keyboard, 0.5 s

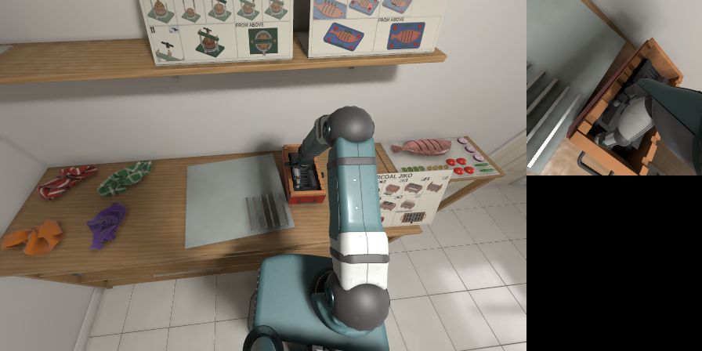R 166 816 533, 3 89 -45, -4 45 89, 44, tips 15 6 124, 15 87 125, 6 44 74. Base. Head 7 55. Camera 953, 0 82 57, 100 0 0

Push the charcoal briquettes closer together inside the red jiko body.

> d16 r26 w1
